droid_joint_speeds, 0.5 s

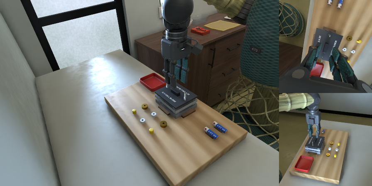R joints 121 14 71 92 -60 -79 -30, 709 120 155, 0 0 -100, 98 18 0, 35. Torso joints 478. Camera 982 590 504, -22 -77 -60, -93 35 -11

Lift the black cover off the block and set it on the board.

[-0.07, 0.00, -0.06, 0.05, -0.07, 0.10, 0.04, 0.69, 0.000]
